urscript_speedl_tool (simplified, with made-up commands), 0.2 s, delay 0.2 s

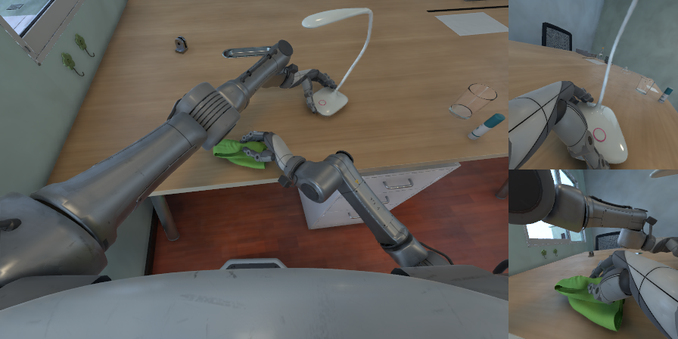R -24 500 363, -79 58 21, -6 -40 91, 2, tips 20 59 129, 25 82 135, 8 73 143, -11 65 132. L 250 499 604, 70 59 -40, -56 10 -82, 104, tips 8 16 130, 25 -114 134, 9 -122 132, -13 -126 124. Camera 527, 0 85 52, 100 0 0

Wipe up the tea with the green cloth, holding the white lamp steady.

right: speedl(in_tool([-0.093, 0.153, -0.009, 0.00, 0.00, 0.00]), a=5)
right: rq_move(255)
right: set_thumb([0.000, 0.000, 0.000])
right: set_index([0.000, 0.000, 0.000])
right: set_middle([0.000, 0.000, 0.000])
right: set_ring([-0.001, -0.005, 0.000])
left: speedl(in_tool([0.000, 0.000, 0.000, 0.00, 0.00, 0.00]), a=5)
left: rq_move(1)
left: set_thumb([0.000, 0.000, 0.000])
left: set_index([0.000, 0.000, 0.000])
left: set_middle([0.000, 0.000, 0.000])
left: set_ring([0.000, 0.000, 0.000])
